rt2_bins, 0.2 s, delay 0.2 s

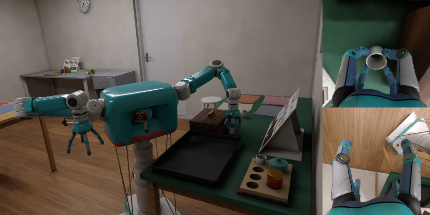R 306 -374 179, 0 0 -100, 0 100 0, 126, tips 0 -73 123, 72 0 123, 0 72 123, -72 0 123. L 283 490 42, 1 -1 -100, -21 -98 1, 38, tips 0 26 122, 26 0 123, 0 -25 122, -27 0 122. Base. Camera 1349 -486 635, -86 41 -29, 45 89 -8

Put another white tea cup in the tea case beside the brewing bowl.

0 128 128 128 128 128 128 0 128 128 128 128 128 128 128 128 128 128 128 128 129 128 146 128 128 128 208 128 128 128 128 128 128 128 128 128 128 128 128 128 128 128
